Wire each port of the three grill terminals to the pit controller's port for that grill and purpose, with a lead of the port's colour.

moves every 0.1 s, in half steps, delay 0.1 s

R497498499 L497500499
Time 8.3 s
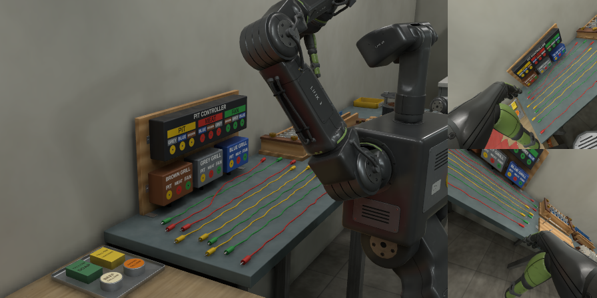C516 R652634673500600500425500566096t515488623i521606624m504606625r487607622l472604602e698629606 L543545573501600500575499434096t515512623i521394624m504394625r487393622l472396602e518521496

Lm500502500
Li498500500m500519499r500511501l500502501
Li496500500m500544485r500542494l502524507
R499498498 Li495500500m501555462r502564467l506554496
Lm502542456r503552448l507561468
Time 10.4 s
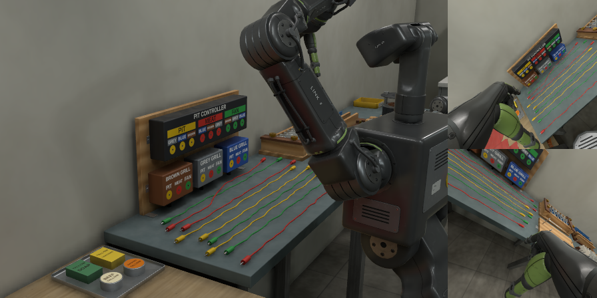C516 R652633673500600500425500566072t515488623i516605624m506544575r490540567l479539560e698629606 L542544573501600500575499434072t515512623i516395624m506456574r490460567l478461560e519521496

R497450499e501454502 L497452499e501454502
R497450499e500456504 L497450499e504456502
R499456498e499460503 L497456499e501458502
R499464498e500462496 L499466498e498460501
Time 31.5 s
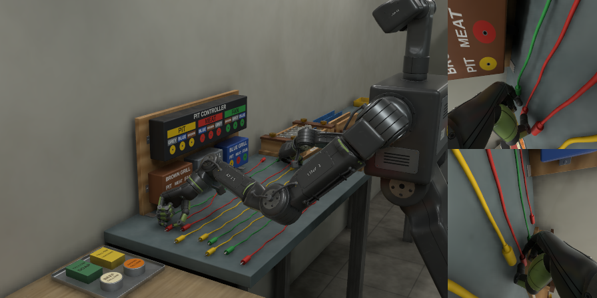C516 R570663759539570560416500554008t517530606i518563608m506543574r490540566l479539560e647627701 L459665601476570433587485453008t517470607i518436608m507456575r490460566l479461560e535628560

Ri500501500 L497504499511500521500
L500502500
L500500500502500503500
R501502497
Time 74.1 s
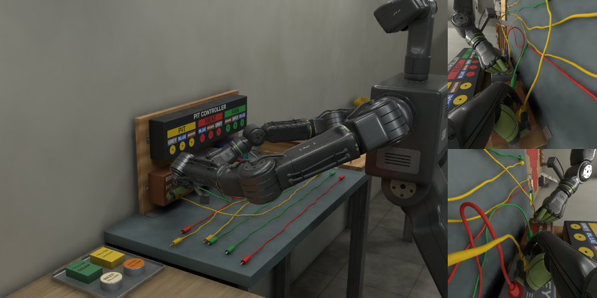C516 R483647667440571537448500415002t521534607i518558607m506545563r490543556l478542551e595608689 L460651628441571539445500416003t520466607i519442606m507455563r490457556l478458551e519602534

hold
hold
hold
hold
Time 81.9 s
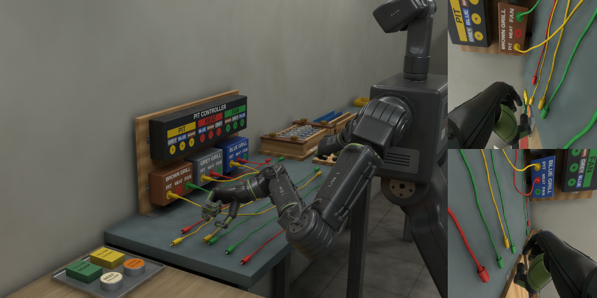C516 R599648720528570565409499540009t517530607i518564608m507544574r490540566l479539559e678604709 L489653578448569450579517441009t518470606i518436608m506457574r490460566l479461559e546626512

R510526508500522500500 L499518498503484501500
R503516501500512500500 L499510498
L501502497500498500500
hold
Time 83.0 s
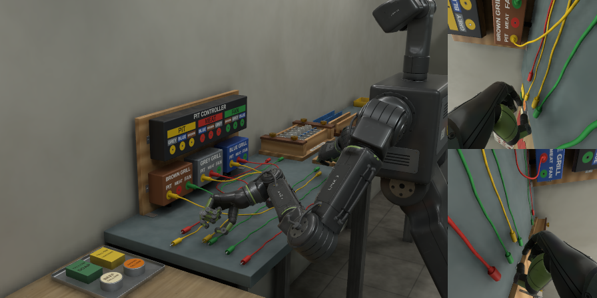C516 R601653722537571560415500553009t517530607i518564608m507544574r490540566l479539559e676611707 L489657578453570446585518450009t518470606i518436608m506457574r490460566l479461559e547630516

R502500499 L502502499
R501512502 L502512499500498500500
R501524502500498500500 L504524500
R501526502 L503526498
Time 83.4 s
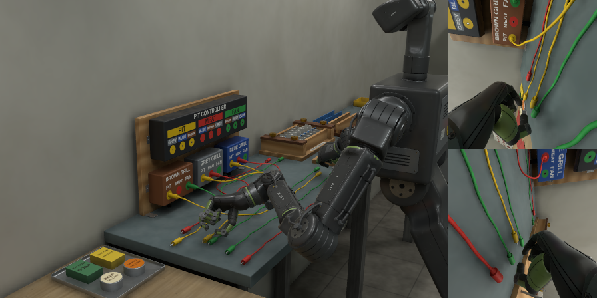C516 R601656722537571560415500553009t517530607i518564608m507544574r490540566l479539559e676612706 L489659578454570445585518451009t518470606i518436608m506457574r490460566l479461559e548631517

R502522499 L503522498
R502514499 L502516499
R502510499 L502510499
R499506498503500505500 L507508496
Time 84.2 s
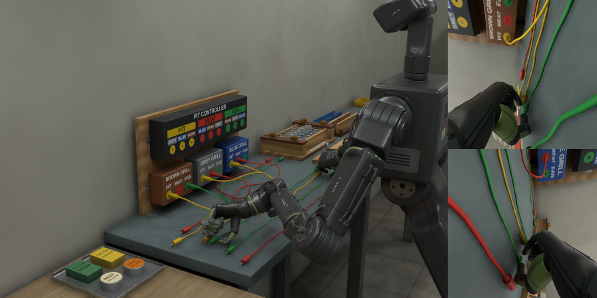C516 R601661723531570564415490552008t517530607i518564608m507544574r490540566l479539559e677613704 L491664577453570446585519451009t518470606i518436607m506457574r490460566l479461559e550632516

R505502497 L512510492492500484500
R507500496498500497500 L507510493489500479500
R506500494495500492500 L506514494485500476500i500501501
R504502495491500487500 L504514495489500483500
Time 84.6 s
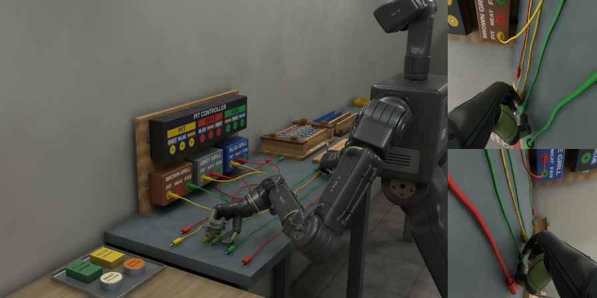C516 R602662722531570564415490552008t518530606i518564608m507544574r490540566l479539559e679613704 L493664576460571442586507450009t518470606i518436607m506457574r490460566l479461559e549631516

R501504497490500485500
Li500501501
Rt500500501 Li500501501
L502518496496500493500
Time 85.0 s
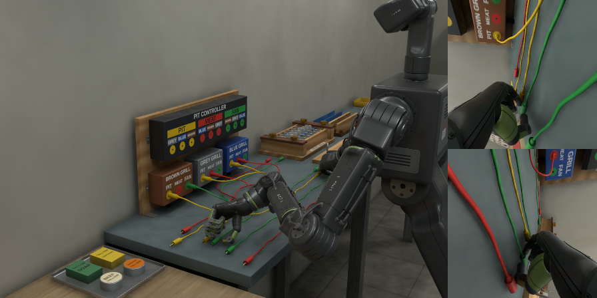C516 R603663722537571560415499552008t518530606i518564608m507544574r490540566l479539559e677613705 L493664576463571440586504450009t518470606i518436608m506457574r490460566l479461559e548631517

hold
Li500502501
hold
hold
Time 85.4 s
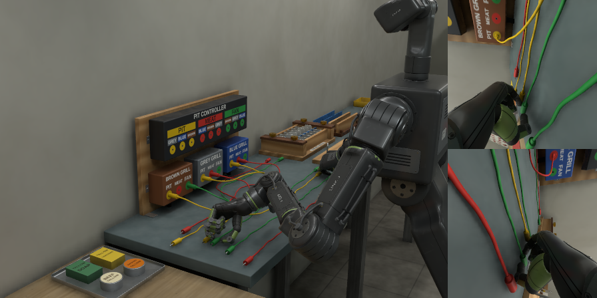C516 R603663722536571560415499552008t518531606i518564608m507544574r490540566l479539559e677613705 L493664576463571440587503450008t518470606i518436608m506457574r490460566l479461559e548631518

L501514494501502502500
L501512494505500511500
Rt500499500 L501506494507500515500
L501502497507500515500i500501500
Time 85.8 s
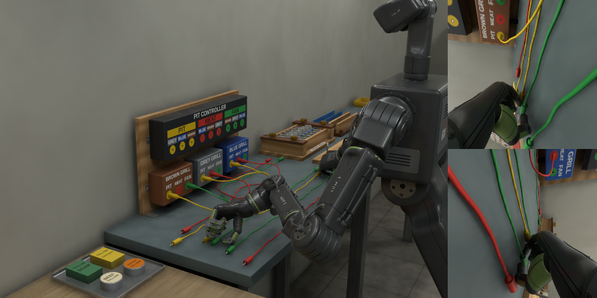C516 R603663722537571560415500552008t517530606i518564608m507544574r490540566l479539559e677613705 L493664576457571444586513450008t518470606i518437609m506457574r490460566l479461559e550632515

L502502496504500509500
L506502494
L510500493500500500500
L510500493i501500499
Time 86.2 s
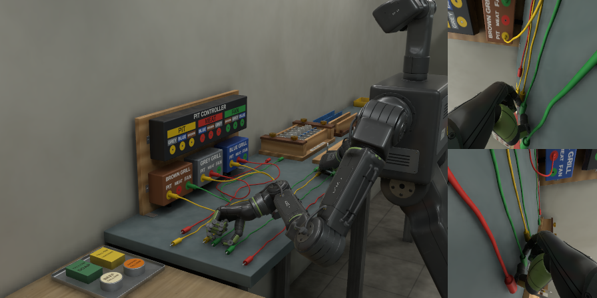C516 R603663722537571560415500552009t517530606i518563608m507544574r490540566l479539559e677613705 L494665575454570445585518451008t518470606i518437609m506457574r490460566l479461559e551632514

L507502493496500493500
L507502493491500487500i500500499
L507504496490500480500
Rt501500501 L505506497489500479500
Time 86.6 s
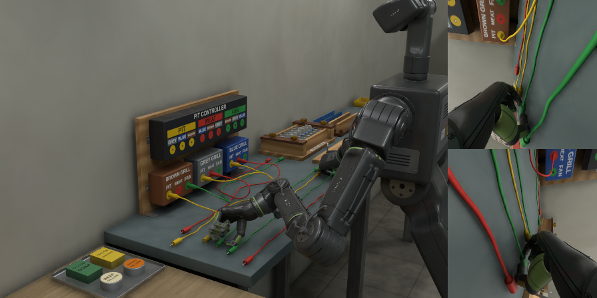C516 R603663722537571560415500552009t517530606i518563608m507544574r490540566l479539559e677613705 L496665574460571442586507450007t517469606i518437608m506457574r490460566l479461559e550632514

L503504498491500487500
hold
hold
Lt501502501
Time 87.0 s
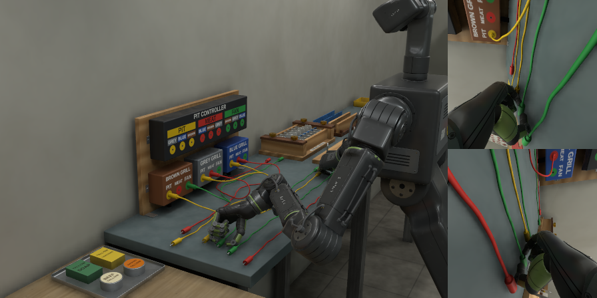C516 R602663722537571560415500552009t517530607i518564608m507544574r490540566l479539559e677613705 L496666574464571439586500450007t517469606i518436608m506457574r490460566l479461559e549632516

Rt501505500i501495500 L502502499500498500500t500497501i500505500
Rt500505500 L502502499500488500500t500496501
R503500501i500495500 L502502499500478500500
Rt500501500 L500502500500484500500t501497500i501505500
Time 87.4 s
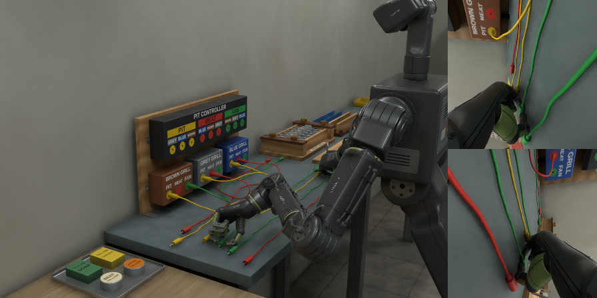C516 R603662722536571560415499552003t517534607i518560608m507544574r490540566l479539559e677613705 L497665574470571436590500457003t516466607i518439608m506457574r490460566l479461559e549634519

Rt500500498i500497498r500500499 Lt501501499i500502499
Rt501504497i501494497m500500497r500500497l500500498 Lt502497497i501504497m500500498r500500498l500500498
Rt502507495i502492495 Lt502493496i502507496m500500497r500500497
Rt501505498i501496498m500500497r500500497l501500497 L503502498m500500497l501500497
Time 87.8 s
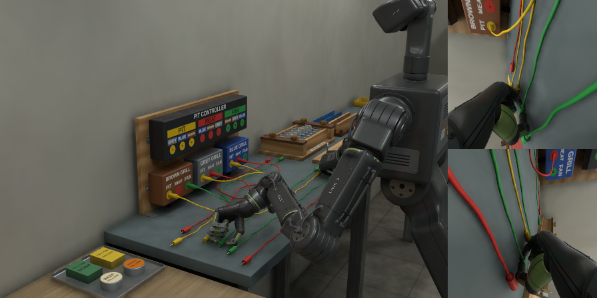C516 R603663722537571560415499552003t517534606i518559607m507544572r490540564l479539558e677613705 L496666574471571435591500459003t517466605i519441607m506457572r490460564l478461558e549634520

Ri501495498m500500497r500500497 Lt501492496i501508497m500500497r500500497
Rt501505498i501494498m500500497r500500497l501501498 Lt501492496m500500497r500500497l501499498
Rt501506497i501493497m500500497r500500497l500500498 Lm500500497l501499498
Rt501507497i501492497m500500497r500500497l500500498 Lm500500497r500500497l500500498
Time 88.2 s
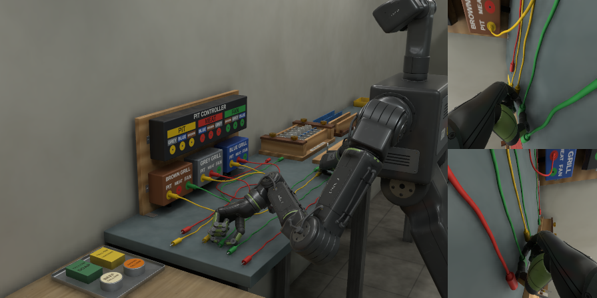C516 R603663722537571560415499552002t518534606i519559607m507544569r490540561l479540556e677613705 L497666574471571435591500459002t517466606i518441607m506457569r490460562l479460556e549634520

Rt501508496i501491496m500500497l500500498 Lm500500497l500500498
R500496500t501509496m500500497r500501497l500501498 L502498499
R500488500m500500497l500501498 L501490497t502491496i502509496m500500497r500499497l500499498
R500474500502498499500t501508496i502492496m500501498l500501498 L502472499e488490496
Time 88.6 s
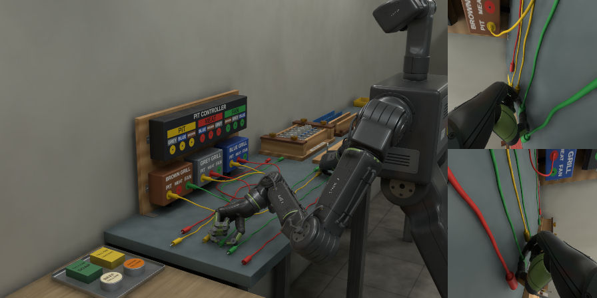C516 R603662722537571560415500552002t518534606i518558608m507544564r491541558l479540553e677613705 L497665574471571435591499459002t517466606i518441607m506457565r490460559l479460553e549634520

R498458497502494499500t500505498i501495498m500501498r499501499 L502446503501504502500t501495498i501505498m500499498l500499498
R491448497500484500500t500503498i501496498l500501499 L507426519501518502500t501496498i500504499r500499499
R480444494500470500500r499502499 L515412542500538500500m500499499l500499499
R468446492500460500500 L523412569500550500500m500499499r499499499
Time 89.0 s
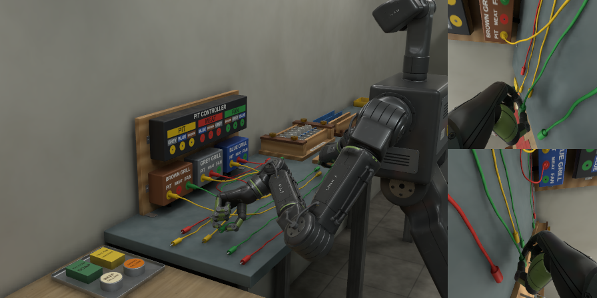C516 R600652722529570565409500541003t518534606i519558608m507545563r490542556l478541551e679606708 L498650579462571441584500446003t518466606i518441608m506456563r490458557l478459551e544630520

R456452490498456501500 L529430593498554501500t500495498r499499499
R443460489498454501500t500505498i500495498 L530452609498552501500t500494497i501505497
R435470487498454501500t501506497i501494497 L528468617500548500500t500495498i501504498e475502564
R427478490499456503500t501507497i501493496 L528482620502546499500t501494497i501505497r500499500e478502569
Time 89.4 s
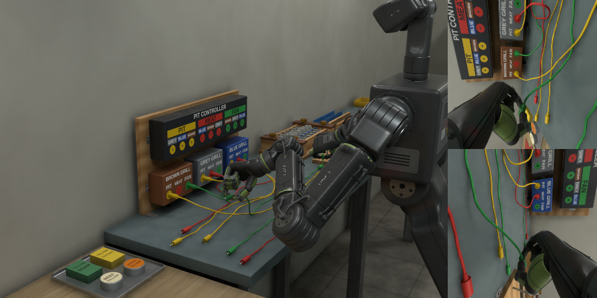C516 R589644720509571570401501512003t517534606i518558608m507545562r490543556l478542551e680599711 L502639599444570457561500421003t517466606i518441608m506455563r490458556l478458551e540630528

R420484490501456502500t501508496i502492495 L528492620500544500500t501493497i501506497e483502570
R417488489501456502500t501509495i502491495 L525500620500542500500t501492496i501507496
R414490492499456503500 L522504622502542499500t501491496i501508496
R410496494498456501500t501510495i502490495 L520508623502542499500t502490495i502509495
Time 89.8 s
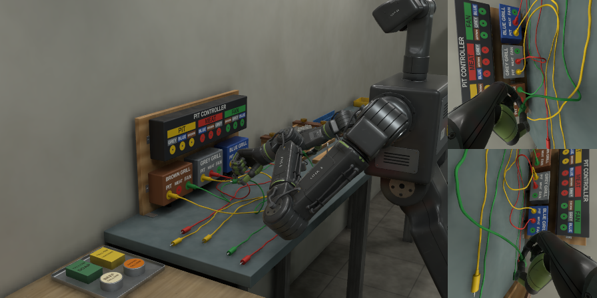C516 R568641718482571569403500475003t518534606i519558608m507545562r490543556l478542551e672602713 L508638631432571480528499404003t517466606i518442608m506455563r490457556l478458551e535630548

R408502498498454501500i501490495 L517512622503542501500
R407504500499454503500 L513516620503544501500t501490495
R411506505501456502500 L506520620502546499500
R416510509500458500500 L498522615502548499500
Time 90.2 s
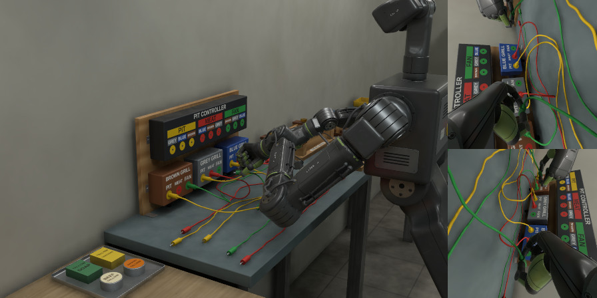C516 R549641718463571560415500447003t518534606i518558608m507545562r490543556l478542551e663604714 L511641656429570500499500400003t517466606i519442608m506455563r490457556l478458551e535628558

R422512515498458501500 L490522609502550499500
R430512521501462502500 L482524597502548499500
R441512524501466502500 L472522575502544499500
R454510518500470500500 L467518552502538499500
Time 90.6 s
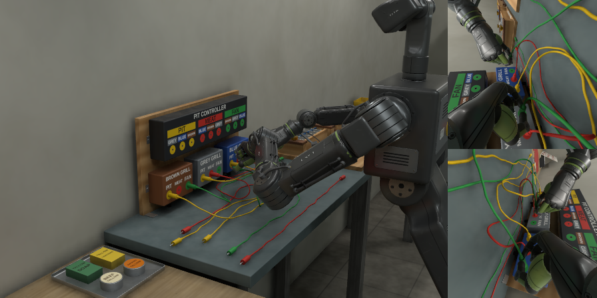C516 R530645722445571545437500422003t518534606i518558608m507545562r490543556l478542551e645602716 L508647682435571527461499408003t517466606i519442608m506455563r490457556l478458551e530619572

R468506513500478500500t501509496i502491495 L469512530502528499500
R481502507501486502500t500506497i501494497 L477506512502518499500
R494500502501492502500t500505498i501495498 L487502501
L496498498502502499500t501494497i500506497
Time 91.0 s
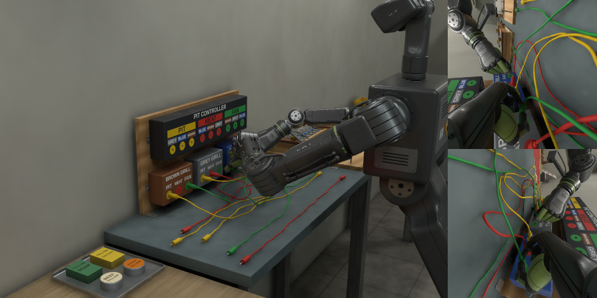C516 R525646724440571537447500415003t518533607i518558608m507545562r490543556l478542551e639604715 L503649687440571537447500415003t517466606i519442608m506455563r490457556l478458551e527613575

Ri501495497 Lt501496498i499504498
R501498497 Li500504498
hold
hold
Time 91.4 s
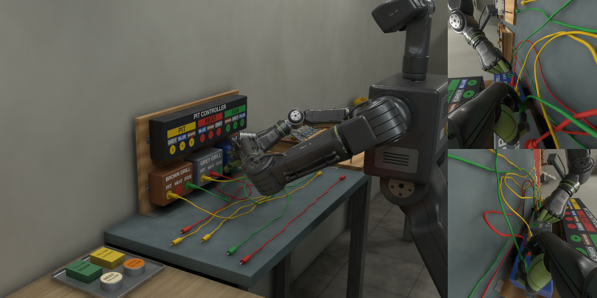C516 R525646724440571537447500415003t518533607i518558608m507545562r490543556l478542551e638604715 L503649687440571538447500415003t517466606i518441608m506455563r490457556l478458551e527613575

R501496494 L501498494
R501496494 L501498494
hold
hold
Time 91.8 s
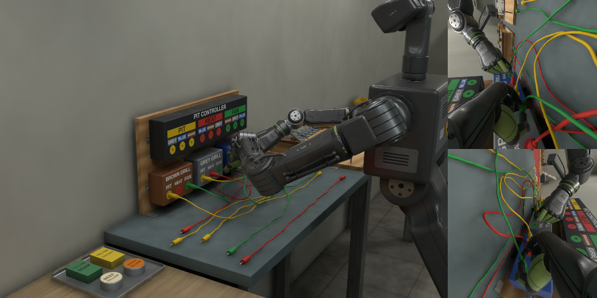C516 R525646724440571537447500415003t518533607i518558608m507545562r490543556l478542551e638604715 L503649687440571537447500415003t517466606i519441608m506455563r490457556l478458551e527613574

R499502503500498500500 L496502498
R500506507500496500500 L489504498501502502500
R499504506500496500500 L487504499
R495500503 L486504497500502500500
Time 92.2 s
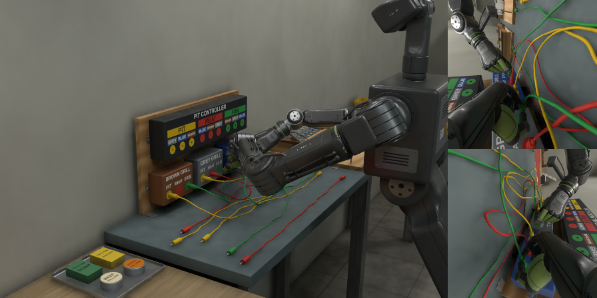C516 R524647726439571536449499414003t518533607i518558608m507545562r490543556l478542551e637605714 L501650687440570538446500416003t517466606i519441608m506455563r490457556l478458551e527613575

R494498502502500499500 L492502498
R494496502 L496500500
R496494500 L497498502
R497494502 L496496500
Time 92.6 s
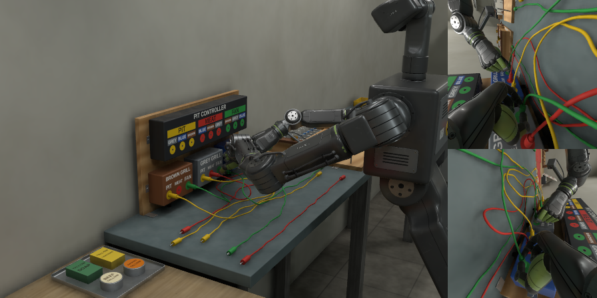C516 R523647726439571536449500414003t518533607i518558608m507545562r490543556l478542551e636605714 L499651688441571539446500416003t517466606i519441608m506455563r490457556l478458551e527612576

R497494502t500506497i501494497 L496496500
Rt500507497i501493497 L496496500
Rt500508496i501492496 L496498500
Rt501509496i502491495 L497498499
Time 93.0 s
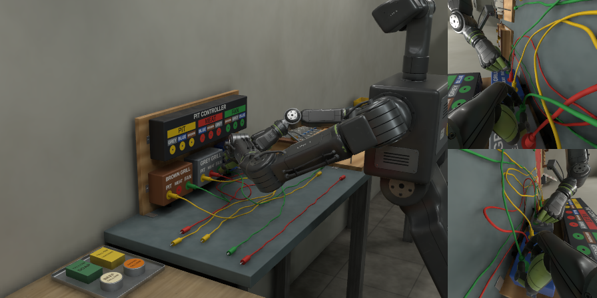C516 R523647726439571536449500414003t518533606i518558608m507545562r490543556l478542551e635605714 L498651688441571538446500416003t518466606i519442607m506455563r490457556l478458551e527612577

Rt501510496i502490495 Lt500494497i501505497
Rt501510495i502490494 Lt500493497i501506497
Rt500513494i502487493m500500501 Lt500490495i501509495m500500501
R497498499t502520488i504481487 Lt502483491i503515491r500500501l500500501
